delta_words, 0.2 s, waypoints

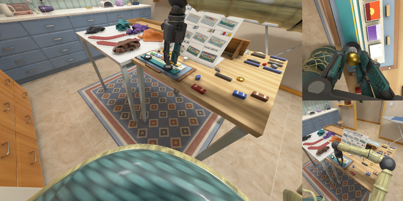R 98 237 494, 0 100 -1, 97 0 26, 28. Base. Camera 1135, 0 74 67, 100 0 0

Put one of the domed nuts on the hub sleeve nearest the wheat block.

R left 4 down 6 away 5 tipaway 0 close 28 B500500500
